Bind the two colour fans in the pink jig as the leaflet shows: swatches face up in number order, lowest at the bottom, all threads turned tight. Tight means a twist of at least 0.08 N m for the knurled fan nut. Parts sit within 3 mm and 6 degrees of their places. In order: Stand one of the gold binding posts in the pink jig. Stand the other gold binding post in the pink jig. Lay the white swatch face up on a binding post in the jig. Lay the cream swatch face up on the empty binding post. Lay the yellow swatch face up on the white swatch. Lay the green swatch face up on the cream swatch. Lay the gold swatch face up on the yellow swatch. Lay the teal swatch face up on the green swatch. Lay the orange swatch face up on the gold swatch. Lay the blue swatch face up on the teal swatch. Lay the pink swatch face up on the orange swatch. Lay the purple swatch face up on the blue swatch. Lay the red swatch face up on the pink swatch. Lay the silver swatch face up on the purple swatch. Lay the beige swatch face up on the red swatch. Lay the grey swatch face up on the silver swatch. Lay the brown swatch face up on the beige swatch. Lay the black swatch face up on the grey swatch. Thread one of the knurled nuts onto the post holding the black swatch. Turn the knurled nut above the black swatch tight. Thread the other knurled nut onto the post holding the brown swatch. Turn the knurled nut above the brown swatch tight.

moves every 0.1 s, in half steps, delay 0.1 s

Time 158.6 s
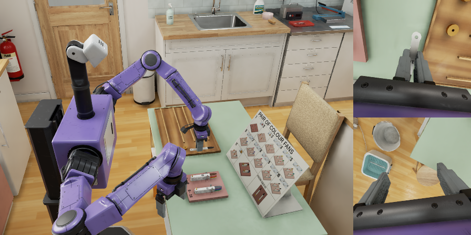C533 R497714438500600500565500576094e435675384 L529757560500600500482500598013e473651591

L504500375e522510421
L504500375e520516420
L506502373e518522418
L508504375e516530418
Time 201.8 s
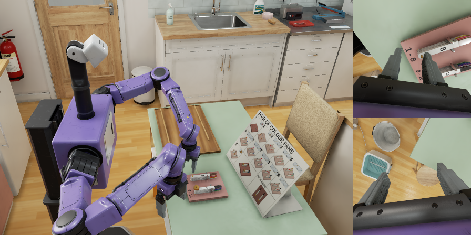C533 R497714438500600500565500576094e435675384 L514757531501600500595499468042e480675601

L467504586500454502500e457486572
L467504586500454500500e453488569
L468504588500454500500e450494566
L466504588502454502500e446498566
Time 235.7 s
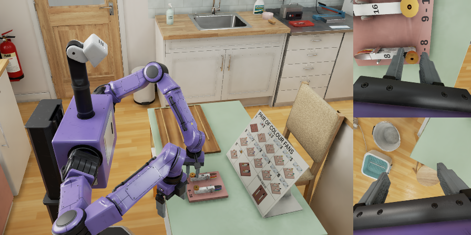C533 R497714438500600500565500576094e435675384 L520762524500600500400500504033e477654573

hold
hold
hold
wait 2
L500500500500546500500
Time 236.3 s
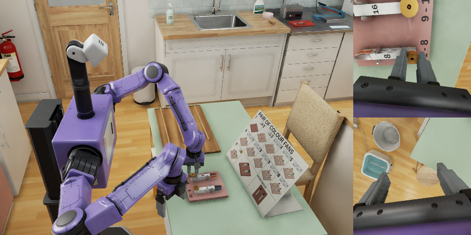C533 R497714438500600500565500576094e435675384 L520762524500600500400500505023e477654573

L500500500500592500500e512524535
L498500500498624500500
L500500500498630500500e516538549
L500500500498630500500
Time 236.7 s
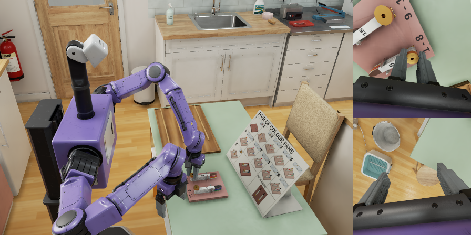C533 R497714438500600500565500576094e435675384 L520762524500600500419500558023e479658578

L500500500500630500500e513542543
L500500500500630500500
L500500500500630500500e510544536
L498500500500630500500
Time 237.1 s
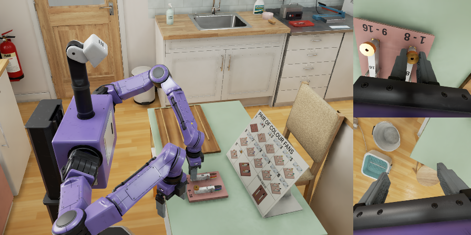C533 R497714438500600500565500576094e435675384 L520762524500600500488500599023e481665586

L498500500500630500500e509546530
L498500500500630500500
L498500500500630502500e506544523
L498500500500630502500
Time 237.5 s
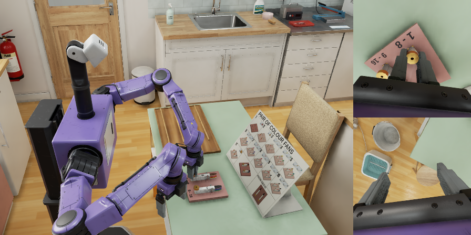C533 R497714438500600500565500576094e435675384 L520762524500600500573500568023e483674592

L498500500500630500500e502540521
L498500500500630500500
L498500500500630500500e501540516
L498500500500630500500
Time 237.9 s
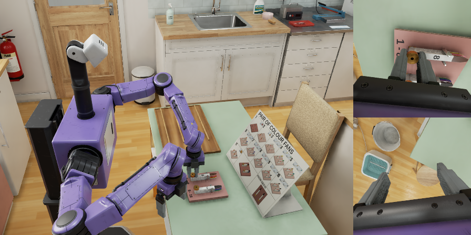C533 R497714438500600500565500576094e435675384 L520762524500600500600500491023e484681595

L500500502500630500500e500538514
L500500502500630500500
L500500502500630500500e501536506
L500500502500630500500e501538508
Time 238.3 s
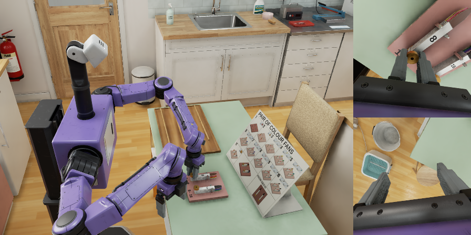C533 R497714438500600500565500576094e435675384 L520762524500600500568500427023e484686597

L500500502500630500500
L500500502500630500500e497536508
L500500500500630500500
L500500500500630500500e498532502
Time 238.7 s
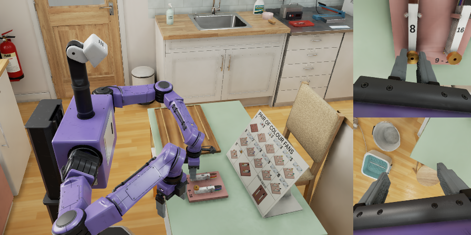C533 R497714438500600500565500576094e435675384 L520762524500600500482500402023e483694599

L500500500500624500500
L500500502500592498500
L500500502500554498510
L500500500500522500500
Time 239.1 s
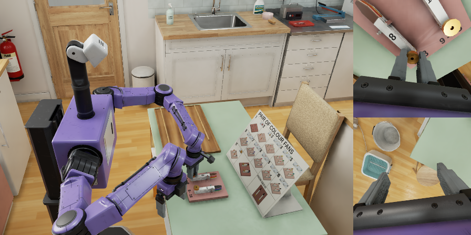C533 R497714438500600500565500576094e435675384 L520762524500600500430500429023e483697599

Le500506498
hold
hold
hold
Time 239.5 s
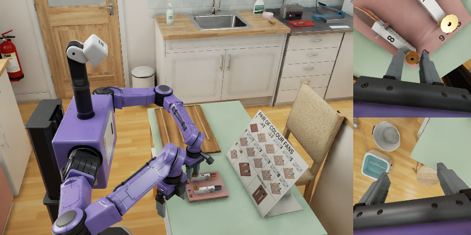C533 R497714438500600500565500576094e435675384 L520762524500600500426500433033e483698599

L498500502500456500500
L498500502500414500500e502482498
L500500500500384500500
L500500500500378500500e503476496
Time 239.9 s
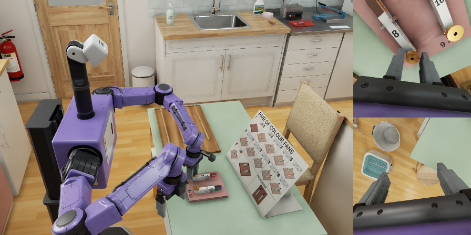C533 R497714438500600500565500576094e435675384 L519763524500600500452500412033e483696599

L500500500500378500500
L500498500500378500500e501470494
L500498500500378500500e503474492
L500500500500378500500
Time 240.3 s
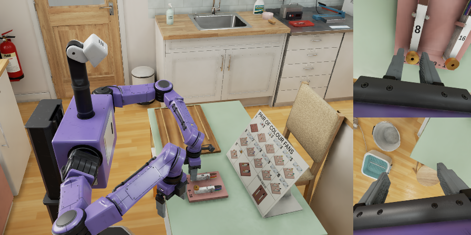C533 R497714438500600500565500576094e435675384 L520763524500600500528500404033e483691598

L500500500500378500500
L500500500500378500500e502468488
L500498500500378500500
L498500500500378502500e500472490
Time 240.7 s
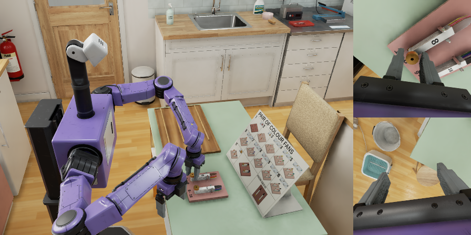C533 R497714438500600500565500576094e435675384 L520763524500600500592500461033e484684596

L500498500500378500500
L500500500500378500500e498468489
L500498500500378500500
L500500500500378502500e496466485
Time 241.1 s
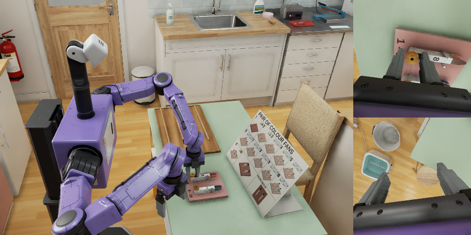C533 R497714438500600500565500576094e435675384 L520763524500600500596500528033e484679594

L500498500500378502500e497466481
L500500502500378500500
L500500500500378500500e496464479
L500500502500378500500
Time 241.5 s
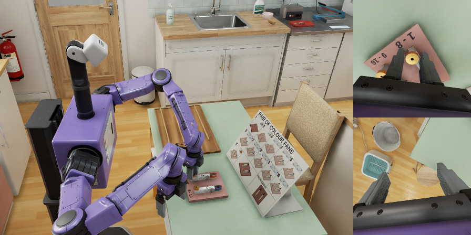C533 R497714438500600500565500576094e435675384 L520763524500600500540500592033e483671590

L500498500500378500500e494466475
L500498500500380500500
L500500500500380500500e491466470
L500500500500378500500
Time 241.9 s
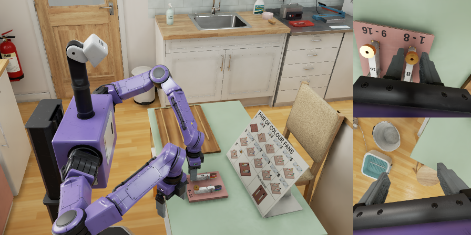C533 R497714438500600500565500576094e435675384 L520762524500600500473500596033e482666586

L500500500500378500500e488466465
L500498500500378500500
L500498500500378500500e486468461
L500498500500386500500
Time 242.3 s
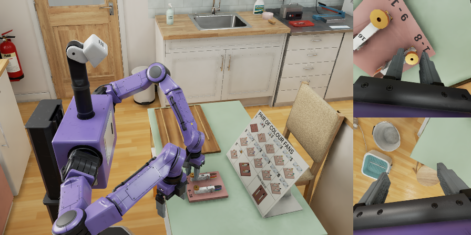C533 R497714438500600500565500576094e435675384 L520763524500600500413500549033e479659579

L500500502500418500500
L500500502500456500500
L500500500500484500500
hold
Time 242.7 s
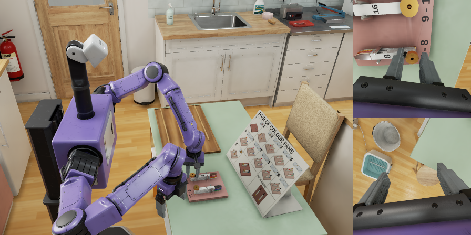C533 R497714438500600500565500576094e435675384 L520762524500600500400500504033e477654573

L500500500
L500500500500500500494
hold
L500500500500500500494
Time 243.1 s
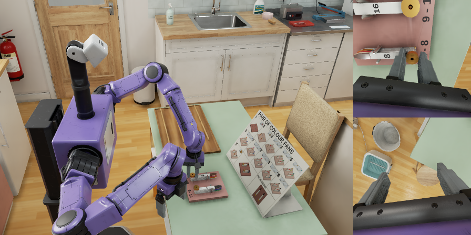C533 R497714438500600500565500576094e435675384 L520763524500600500400500502027e477654573

hold
L500500502500500500494
hold
hold
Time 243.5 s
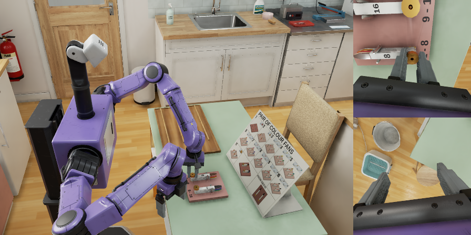C533 R497714438500600500565500576094e435675384 L520763524500600500400500502023e477654573

hold
L498500500500546500500
L498500500500590500500
L500500500500620500500
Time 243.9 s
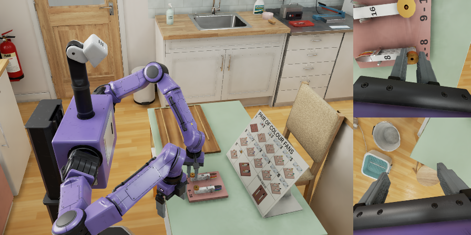C533 R497714438500600500565500576094e435675384 L520763524500600500404500527023e478656575

L500500500500624502500e516536545
L500500500500624502500
L500500500500624500500e514542545
L498500500498624500500
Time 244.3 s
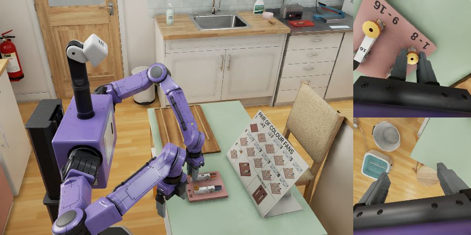C533 R497714438500600500565500576094e435675384 L520763524500600500452500588023e481662583

L498500500500624500500
L500500500500624502500e509540532
L500500500500624502500
L498500502500624502500e507544532
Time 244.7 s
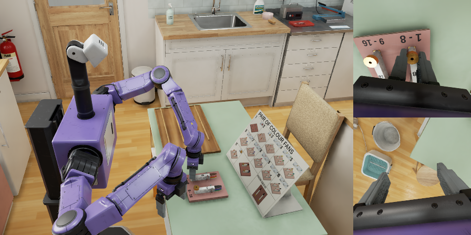C533 R497714438500600500565500576094e435675384 L520763524500600500520500598023e482667587

L498500500500624500500
L498500500500624500500e504540523
L500500500500624500500
L498500500500624500500e502540521
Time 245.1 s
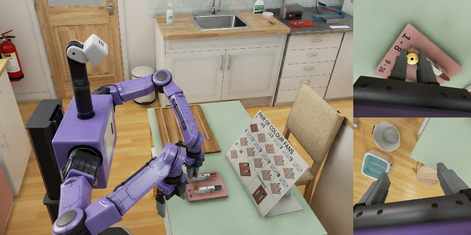C533 R497714438500600500565500576094e435675384 L520763524500600500584500554023e483675592

L498500500500624500500
L498500502500626500500e501538516
L500500502500626500500
L500500502500624500500e500536514
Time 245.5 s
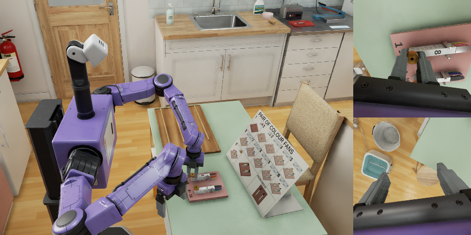C533 R497714438500600500565500576094e435675384 L520763524500600500597500477023e484681595

L500500500500624500500
L500500500500624500500e501538506
L500500500500624500500
L500500502500624500500e499532506
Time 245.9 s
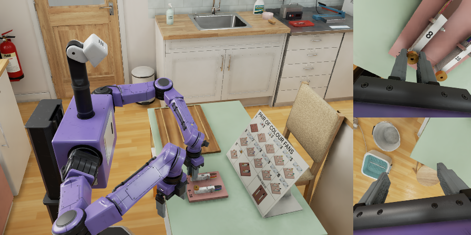C533 R497714438500600500565500576094e435675384 L520763524500600500552500414023e484688597

L500500502500626500500
L500500502500626500500e497530508
L500500502500618500500
L498500500500580500500e497522504
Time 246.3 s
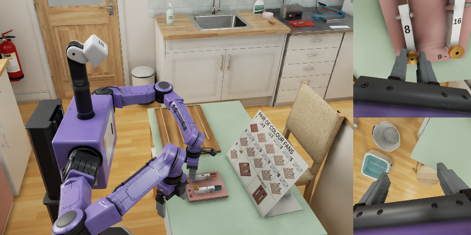C533 R497714438500600500565500576094e435675384 L520763524500600500475500403024e483693598

L500500500500540500500
L500500500500512500494
hold
hold
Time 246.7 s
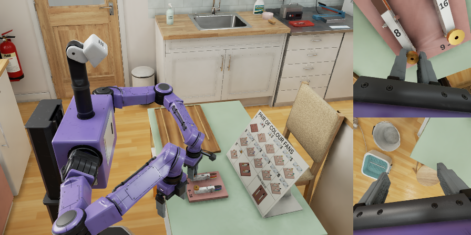C533 R497714438500600500565500576094e435675384 L520763524500600500451500413024e483696599

hold
hold
L500500500500492500500
L500500500500486500500
L500500500500484500500
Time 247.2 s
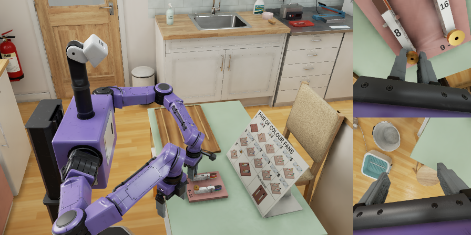C533 R497714438500600500565500576094e435675384 L520763524500600500453500412024e483696599

L500500500500486500518
hold
hold
hold
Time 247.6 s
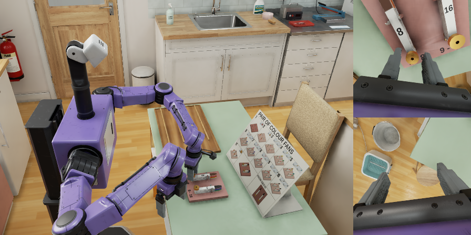C533 R497714438500600500565500576094e435675384 L520763524500600500460500408042e483695599

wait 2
L498476502
L497448504e499478506
L497416516e493458517
L493400527e489450527
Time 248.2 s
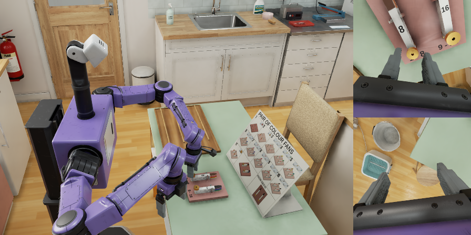C533 R497714438500600500565500576094e435675384 L519757524500600500460500408042e483693599

L492400543e481444539
L489412553e476452545
L489434551e477466541
L491454541
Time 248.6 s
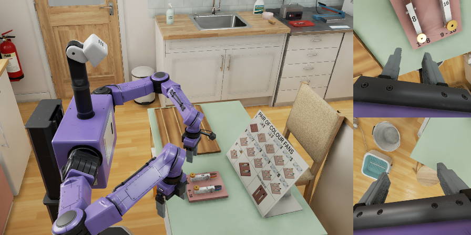C533 R497714438500600500565500576094e435675384 L518740532500600500460500408042e480684606

L496476524
hold
hold
hold
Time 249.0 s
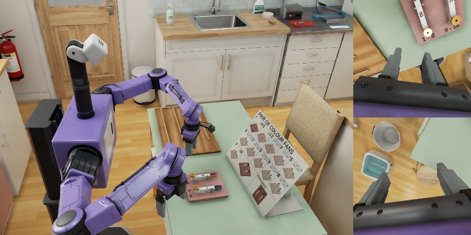C533 R497714438500600500565500576094e435675384 L517735536500600500460500408042e477681610

hold
hold
hold
hold
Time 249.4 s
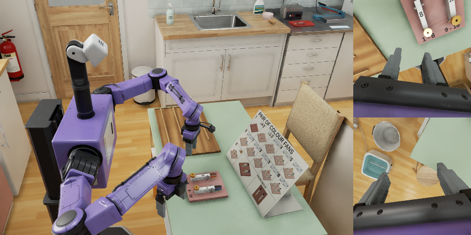C533 R497714438500600500565500576094e435675384 L517735536500600500460500408042e477681610

hold
hold
hold
hold
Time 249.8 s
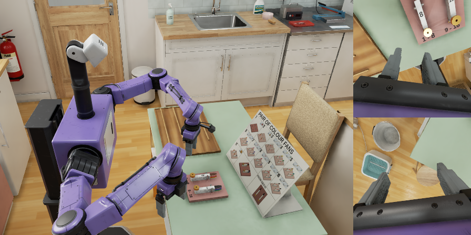C533 R497714438500600500565500576094e435675384 L517735536500600500460500408042e477681610

done
